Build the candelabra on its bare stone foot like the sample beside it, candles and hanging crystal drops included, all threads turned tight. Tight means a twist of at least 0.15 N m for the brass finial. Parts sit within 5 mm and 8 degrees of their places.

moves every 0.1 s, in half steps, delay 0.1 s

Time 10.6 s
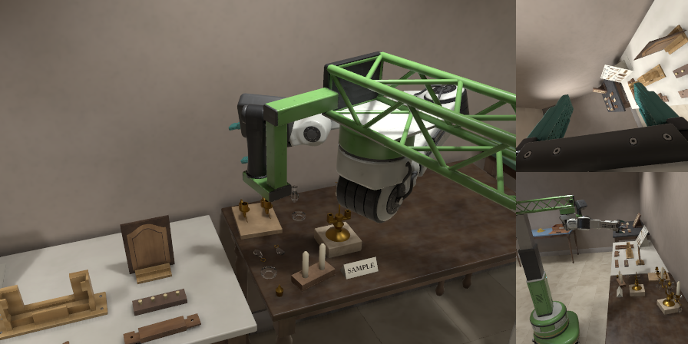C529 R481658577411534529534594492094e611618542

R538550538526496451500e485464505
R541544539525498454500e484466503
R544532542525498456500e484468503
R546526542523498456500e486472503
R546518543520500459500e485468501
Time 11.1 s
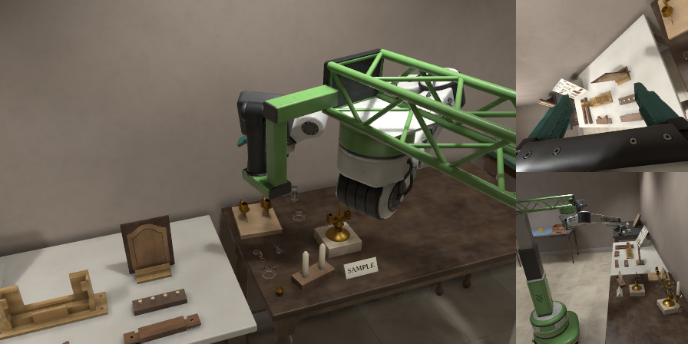C529 R491670587431562538570570514094e607608543

R548514543519500462500e485472501
R548508541518502465500e487474500
R545502540518502466500e487476500
R542500537517502469500e487478500
R541496535515502470500e487478500
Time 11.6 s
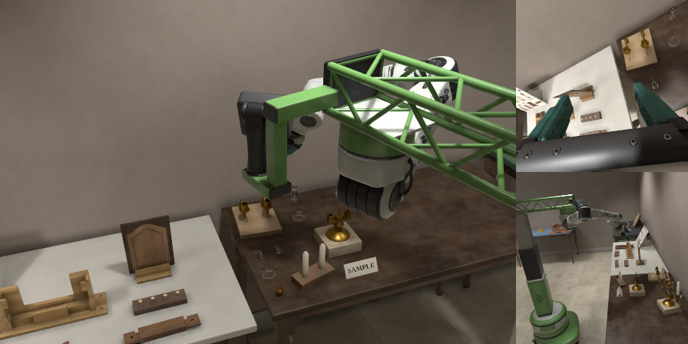C529 R504673599454573550589539523094e604601543

R541492533512502473500e489480499
R536490530511502475500e492486501
R532490527512504479500e492486501
R529490524511504482500e491486499
R528488520509504482500e493486498
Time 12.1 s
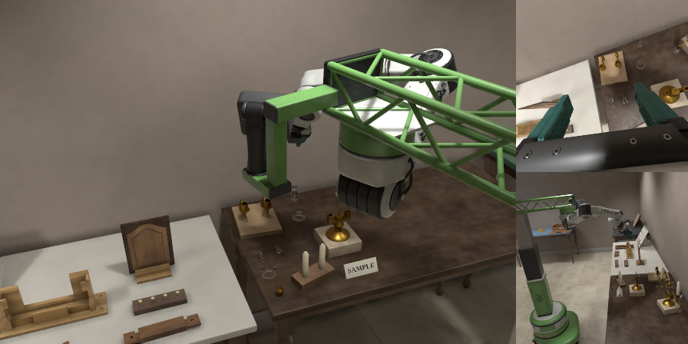C529 R514671607473575560596515524094e601597543

R525488517508502485500e493488498
R518488515506502487500e494490500
R515492512505502490500e496492499
R511494507504502492500e496496501
R510496505503502495500
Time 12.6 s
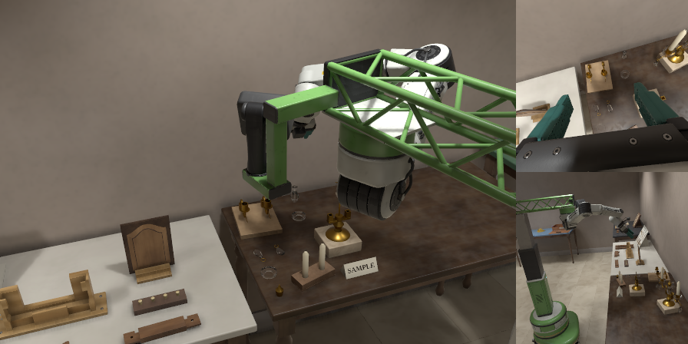C529 R519668611483574565597502523094e600594543

R505496503501500497500
hold
hold
hold
R489500480496496499500e505512503
R480502460493492498500e510528505
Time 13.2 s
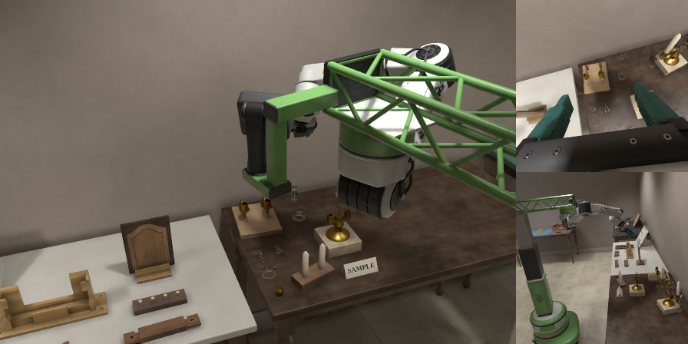C529 R520668612485574565597500523094e600593543

R469504439491490497500e514544510
R460502425486486496500e503528509
R457502415484484495500
R455502412483484493500
R455504410485484492500e481518519
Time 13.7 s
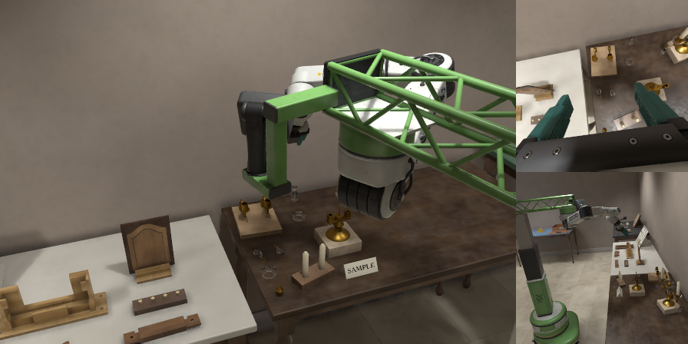C529 R510669593480582554594500534094e599598545

R455504410485484494500e480526522
R459504415485484494500
R461502422485484492500
R469502441487488494500
R480502458492492496500
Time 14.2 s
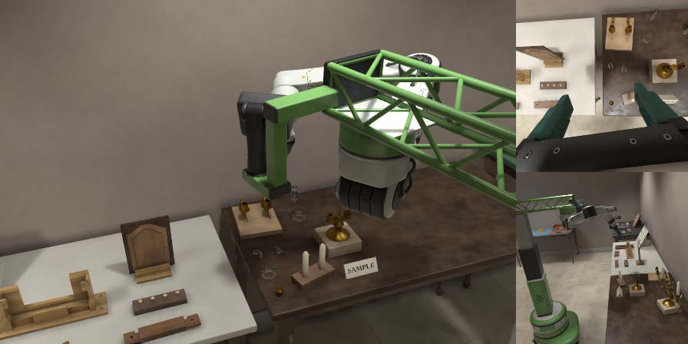C529 R500669572479589540588500547094e593601549

R490500478
hold
hold
hold
R500500500 B501500499
B504498498
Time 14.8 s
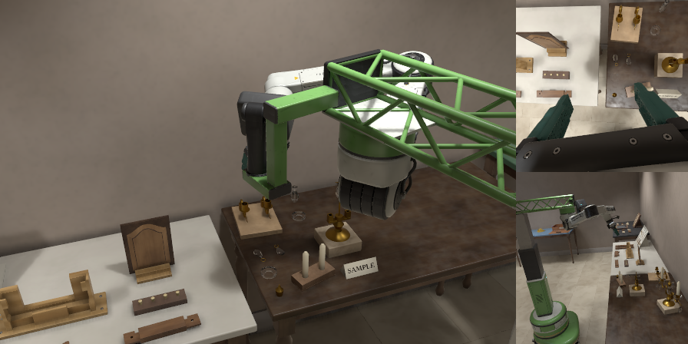C529 R497670566479591537587500550094e590600551

B509496495
B515493492
B519491490
B523490488
B526488486
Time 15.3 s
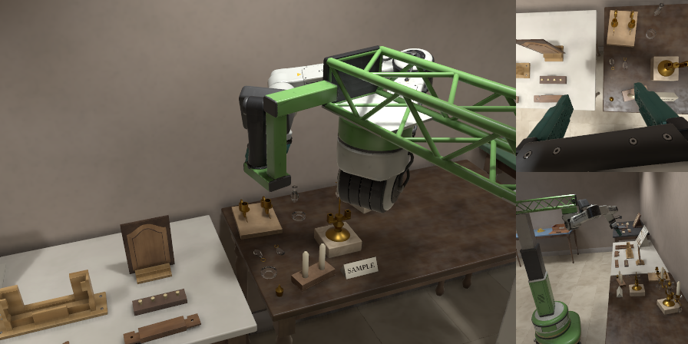C529 R500670575480591537588500548094e593600557

B530486484
B533485482
B535484481
B536483480
B537483480
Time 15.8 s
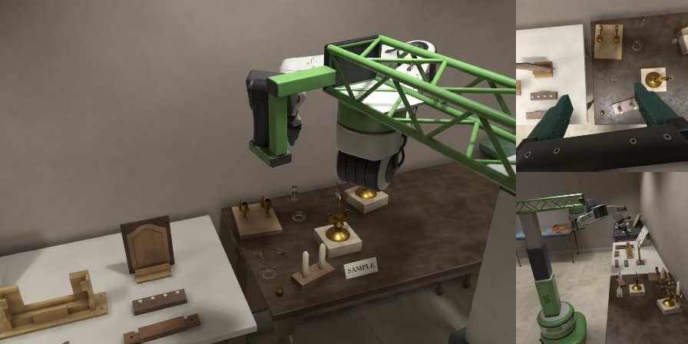C529 R509670600483591538591500542094e600600576

B537483480
B537482480
B536483480
B534484481
B532485482
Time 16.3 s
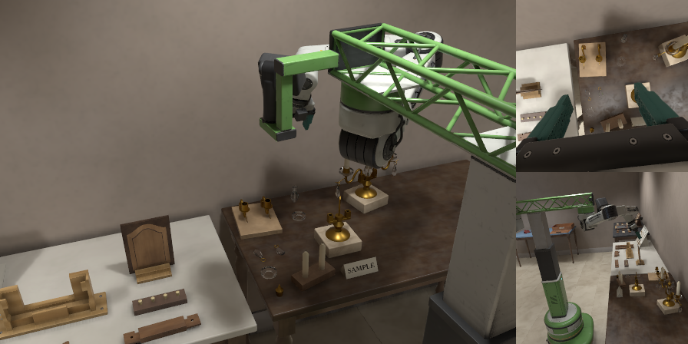C529 R522670629486591540594500535094e611600598

B530486484
B526488486
B522490488
B518492490
B514494493
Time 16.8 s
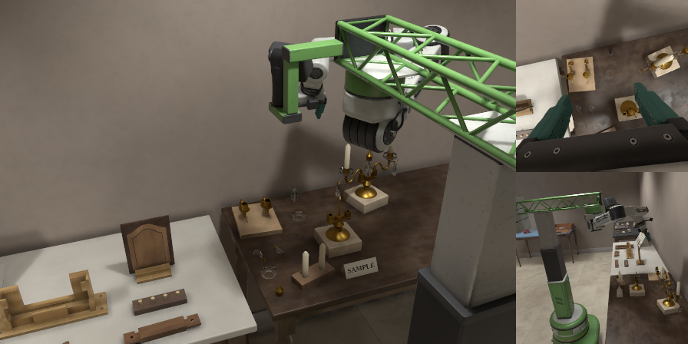C529 R535670651488591540596500529094e622600615

B509496495
hold
hold
hold
hold
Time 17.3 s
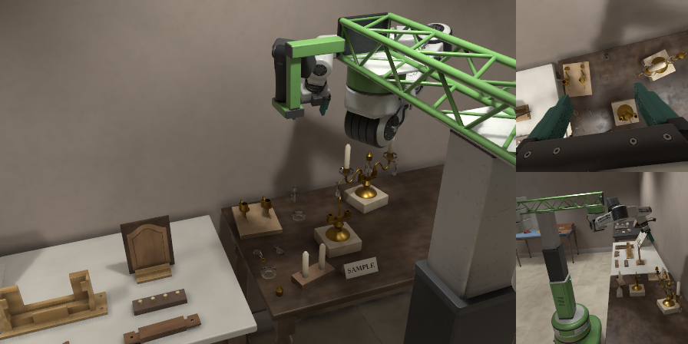C529 R537670655489591541596500528094e624600618

hold
R500506500e500506500
R500520500e500520500
R500534500e500536500
R499546498e501546502
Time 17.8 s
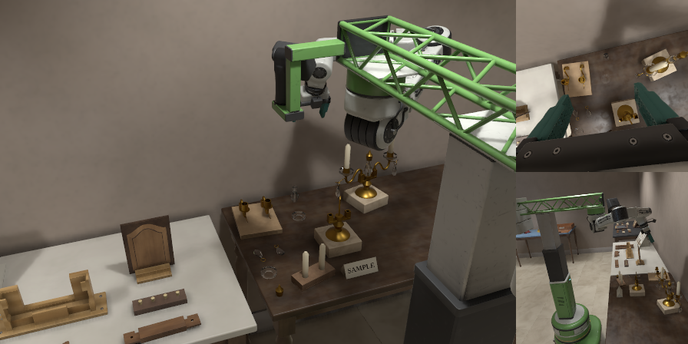C529 R537673655489591541596500527094e623602618

R499552498e499548503
R500548500e499546503
R500540500e500540500
R500536500e501538497
R500542500e500542500
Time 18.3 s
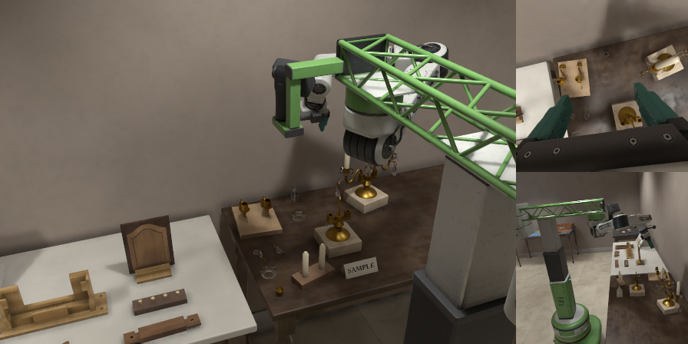C529 R537686655489591541596500527094e623614618

R500540500e500542500
R500530500e501536497
Re502520496
R502502499
hold
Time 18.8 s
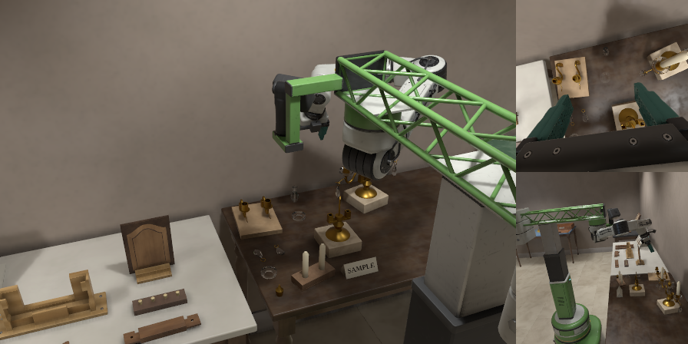C529 R537693655489591541596500528094e623624618

hold
hold
E501500
E514502
E540505
E574509
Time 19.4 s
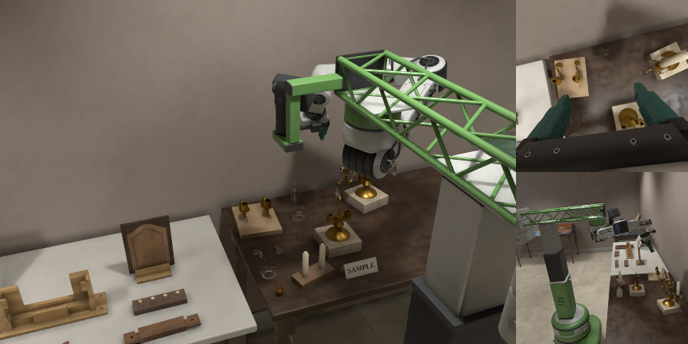C529 R537693655489591541596500528094e624624618

E605513
E627515
E637517
E635516
E619514
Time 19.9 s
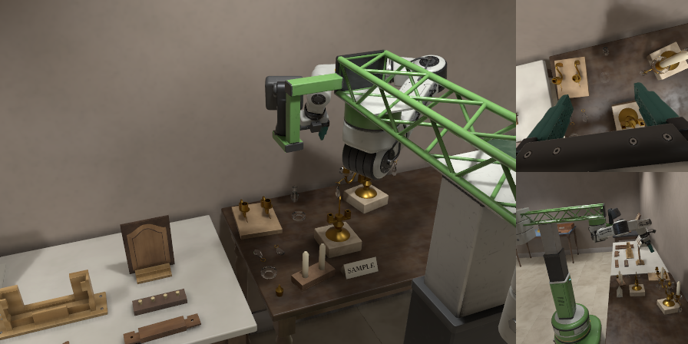C529 R537693655489591541596500528094e624624618

E591511
E556507
hold
hold
hold
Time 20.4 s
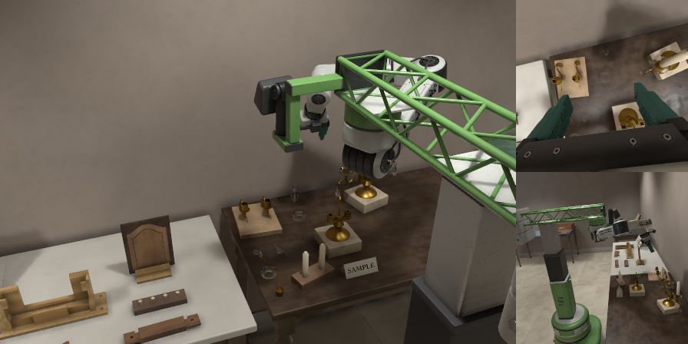C529 R537693655489591541596500528094e624624618

hold
hold
hold
R484516505500500500460
R465534511502500501460
R446554517502502501460
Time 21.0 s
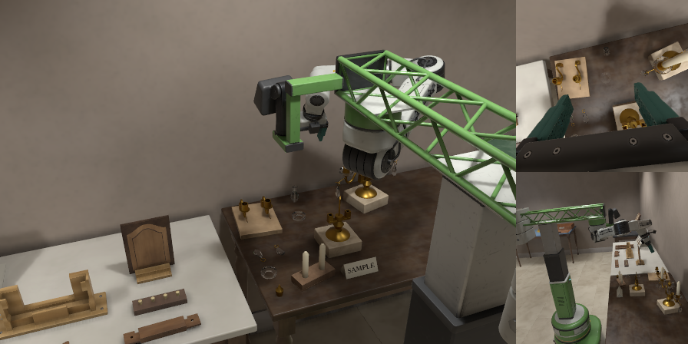C529 R535696656488591541596500527094e622624619

R437566521502502501460
R431572525504502502460
R428572526504502500460
R427574523504502500466
R429574524
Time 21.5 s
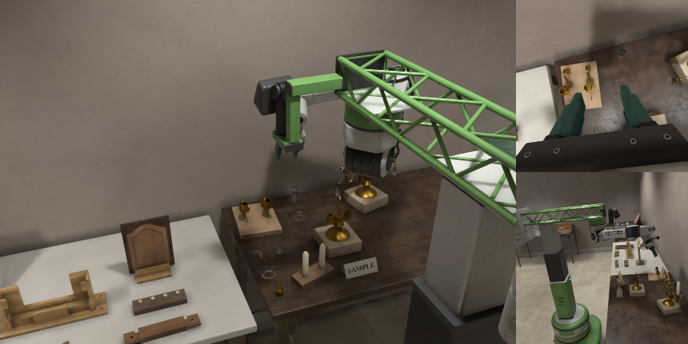C529 R517714662489590543597500526050e605636633

R429574524504502502500
R429574524
R427574523504502502500
R428574526
R428574526504502502500
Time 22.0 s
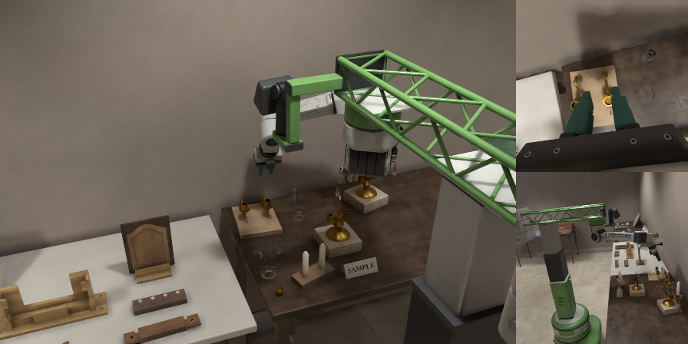C529 R498734669489588546597500524029e584652641

R429572524
R430570522504500502500
R436566523504502500500
R450552519
R464534513
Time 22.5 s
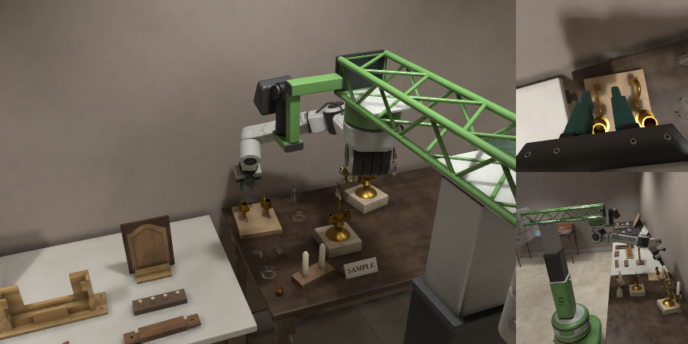C529 R479754675490587548598499522029e563667641

R482516509501500503500
hold
hold
hold
R500498500
hold
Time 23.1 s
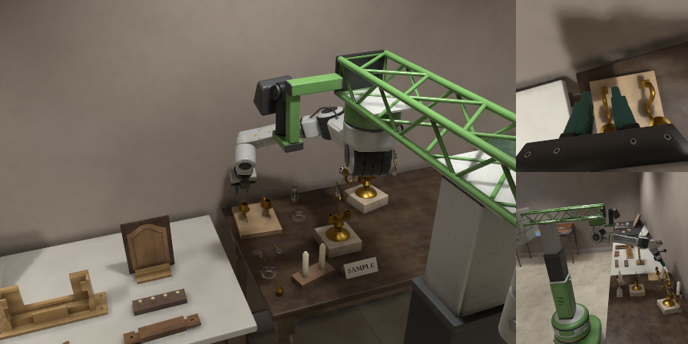C529 R476757676489587548598500522029e557671639

hold
R500498500
hold
R500498500
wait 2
R500520500500500500492
R500542500
R498554499503500499500
R500554500
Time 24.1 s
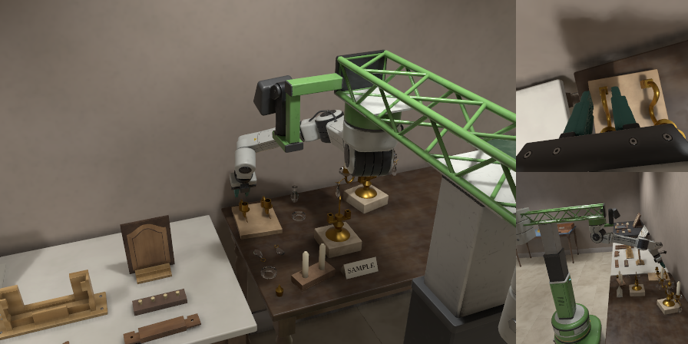C529 R476763677489587548598500522029e556674639

R500544500
R500530500
R500514500
hold
hold
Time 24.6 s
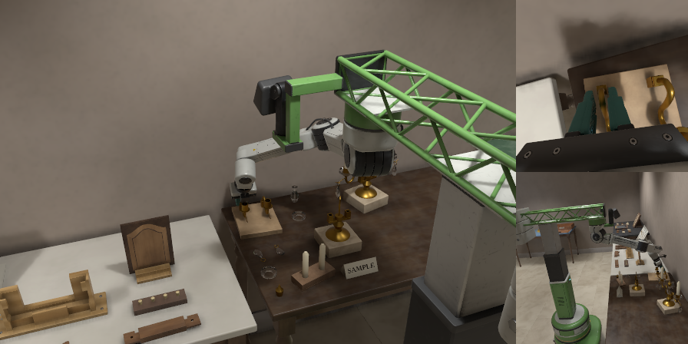C529 R476772677489586549598499522021e553680637

R500498500500500500478
hold
hold
hold
hold
hold
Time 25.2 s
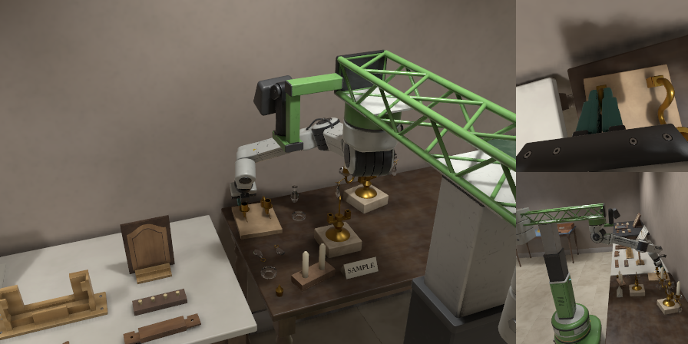C529 R476771677489586549598499522008e553680637

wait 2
R501480498
R502460496e511470510
R505450496e510466512
R508450493498504499500e515466510
R522444484497512501500e521466511
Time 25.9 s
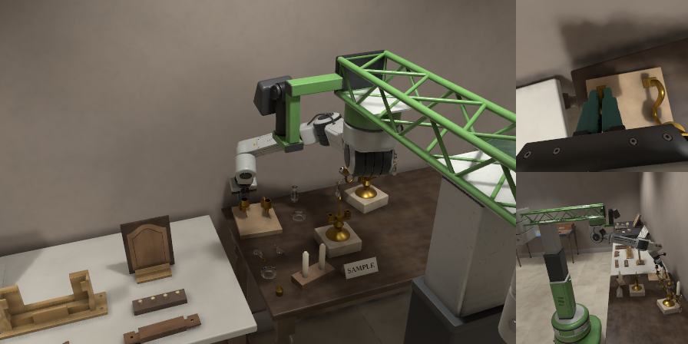C529 R476765676489586550598499522008e555675638

R540440476500522500500
R554440465500530500500
R562440458498536499500
R569442455498538499500
R571448456498538499500
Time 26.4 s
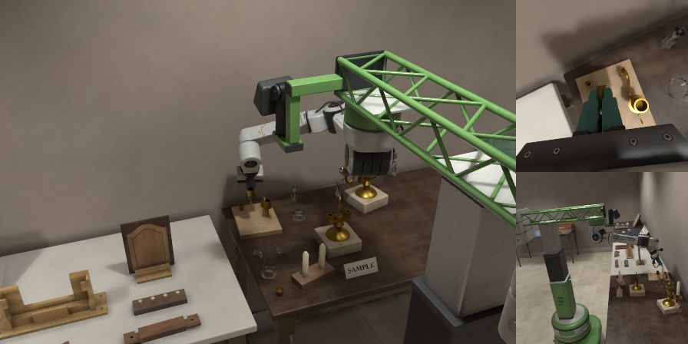C529 R487749669499587550600500501008e564665641

R571460454498540499500
R571468454498540499500
R571478451498540499500
R572484452498540499500
R572492452498540499500
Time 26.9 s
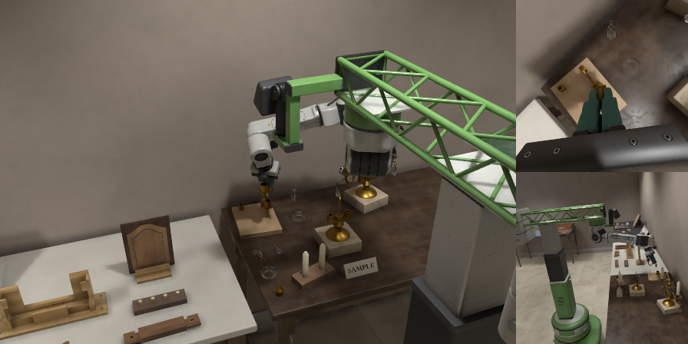C529 R506739656517587546594500466008e574661641

R572496449499538502500
R572500449499538502500
R572500449498540499500e538512493
R572500449498540499500e534490495
R572500449498538499500e537486494
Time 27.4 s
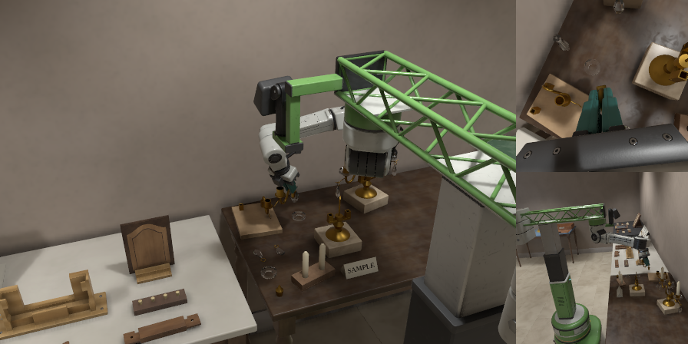C529 R525738643531588537576501435008e585664640

R572500449497538501500e544498489
R570500448499540502500
R570500448499540502500
R566500451498538499500
R556498457498532499500e544498485
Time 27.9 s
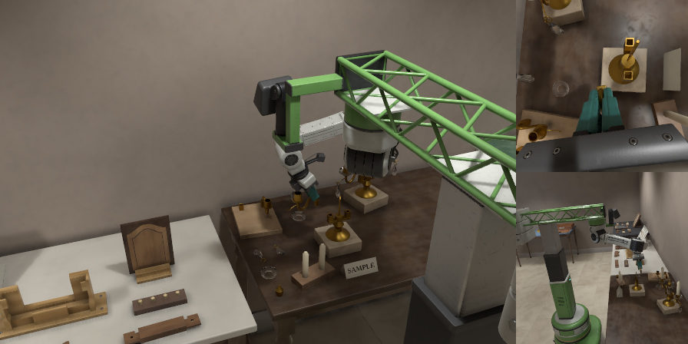C529 R545738630541588523548501412008e598664636

R543498466500524500500e529478492
R525498482500514500500e515480497
hold
hold
hold
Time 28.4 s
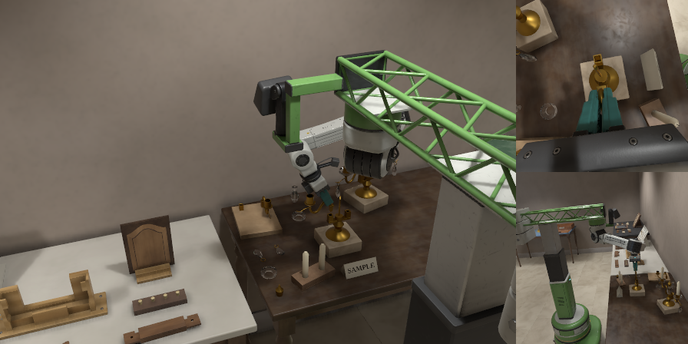C529 R554738623545588515531500405008e604662634

R498510499499500502500
R499520502
R499522502
R500520500
R500520500499498502500
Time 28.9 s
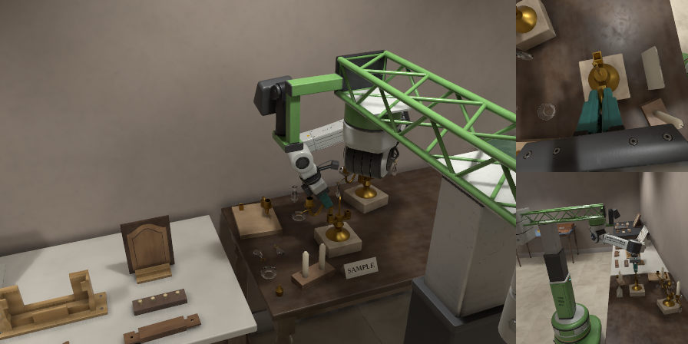C529 R554742623544589514531500405008e604664634

R500522500
R500522500
R500522500
R500512500
R500506500500500500500
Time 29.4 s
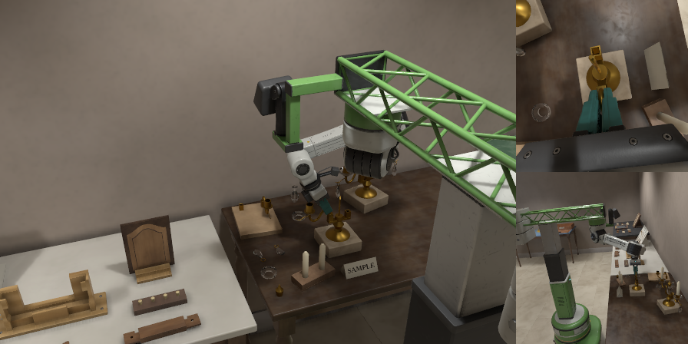C529 R554747623544589514531500405009e604667633

hold
hold
R500506500499500502515
hold
hold
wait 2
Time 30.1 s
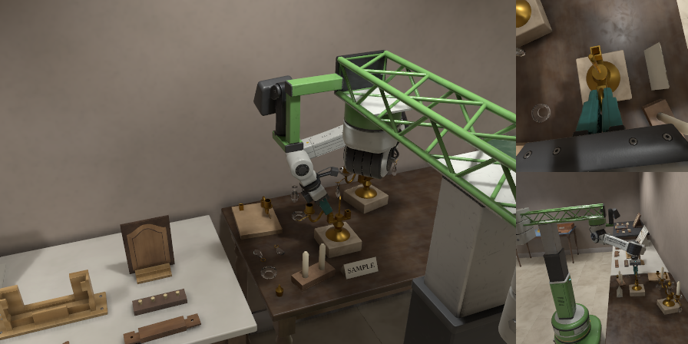C529 R554748623544588514531500405010e603667634

hold
hold
hold
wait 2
R500476500
R501450498
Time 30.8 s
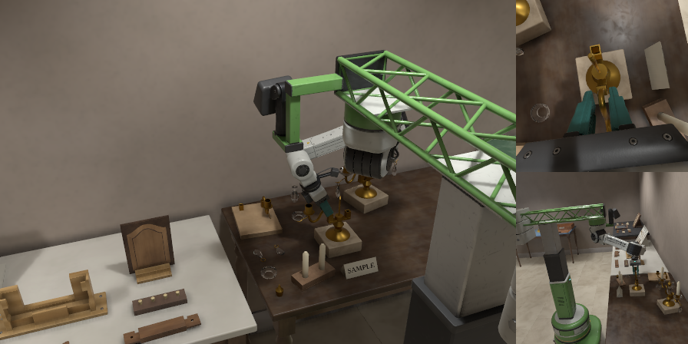C529 R554748623544589514531500405023e604668633

R501438498
R496442503500498500506
R486460518501490498500
R473482531501478498500
R462500543501470498500
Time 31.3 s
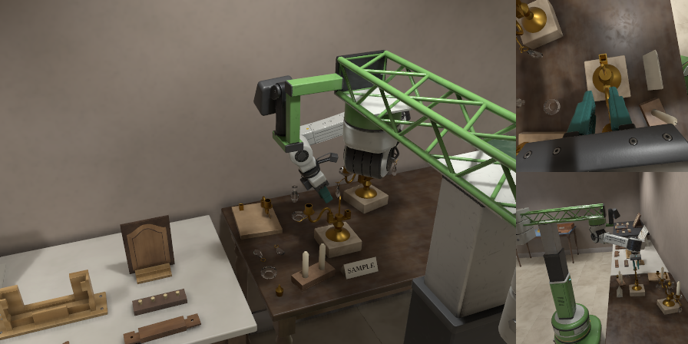C529 R552735625543589517536500407024e604659634

R455512551501464498500
R452518554500462500500
R450520553500462500500
R450520553502462501500
R450522553503462499500
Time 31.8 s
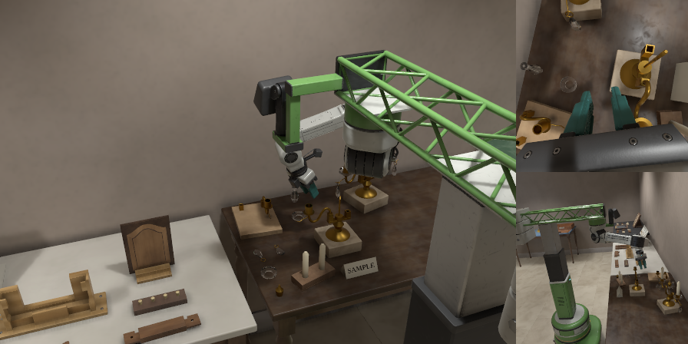C529 R539739639536588530565499424029e594656638

R453522552503462499500
R450522553502462501500
R450520553500462500500
R451522551500462500500
R449522550502462501500
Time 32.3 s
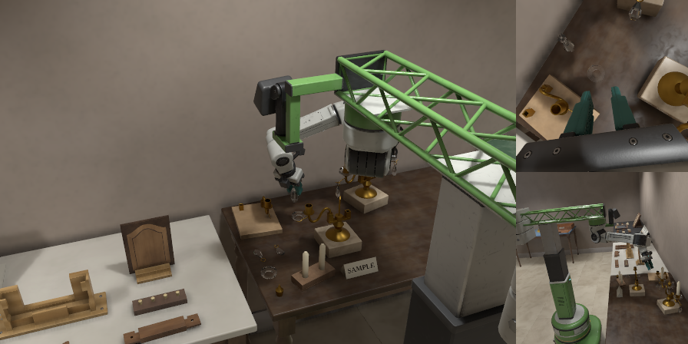C529 R526745653524588542587499451029e586656640

R449522550502462501500
R449520550502462501500
R451520551502462501500
R449520550502462501500
R449522550502462501500
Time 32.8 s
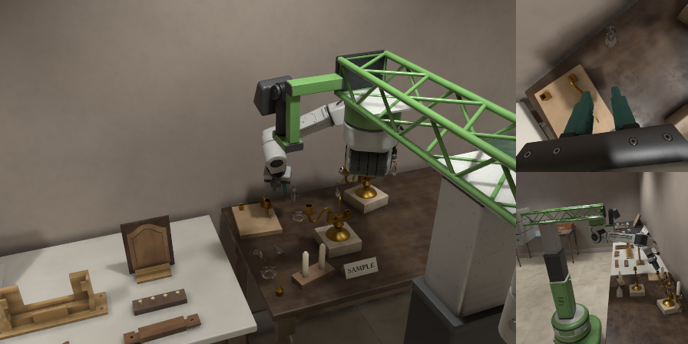C529 R512751667508587548599500485029e580658641

R449522550502462501500
R450520548502462501500e477508501
R456518540502468501500
R465514533502474501500
R481508519499484502500
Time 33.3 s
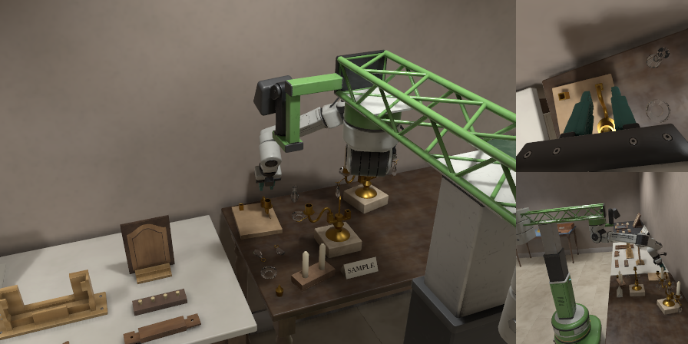C529 R500756680492587549598499518029e574660641

hold
hold
R499498497
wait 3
R501500498
hold
hold
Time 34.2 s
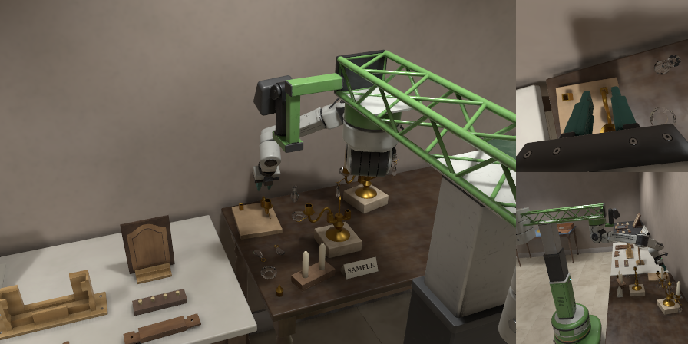C529 R498757681489587549597500522029e574662641

hold
R500520500500500500492
R499542502
R497554501
R499554502
R500546500
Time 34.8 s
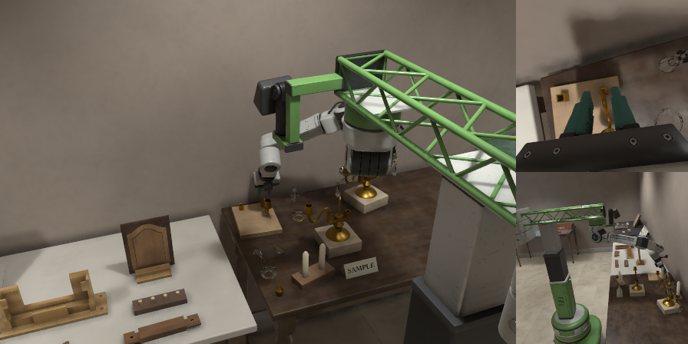C529 R498764681489587549598500522029e572667641

R501530498
R501514498
R500504500
hold
R500498500500500500478
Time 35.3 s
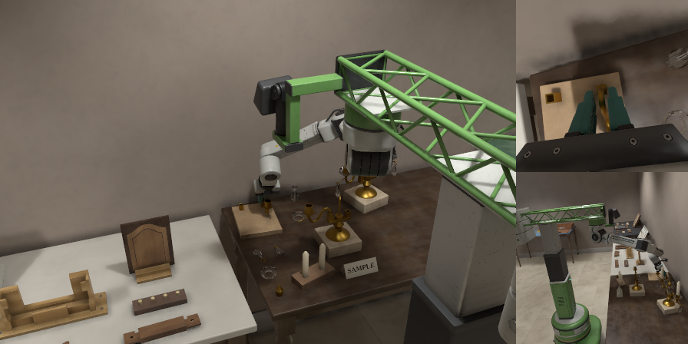C529 R498772681489587549598500522021e570672640

hold
hold
hold
hold
hold
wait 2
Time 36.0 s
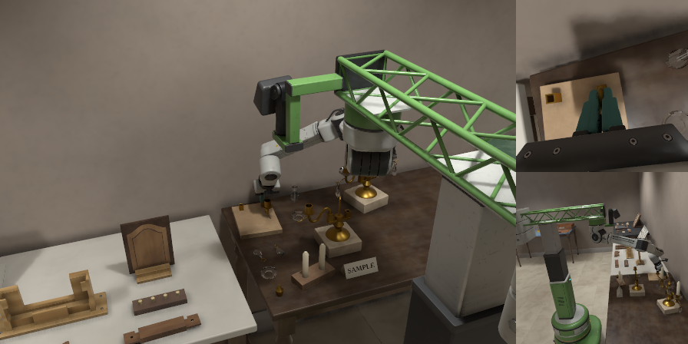C529 R498772681489587549598500522008e570672640

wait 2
R501480498
R501462498
R501452498e508462506
R505452498500498500500
R521450499500490500500
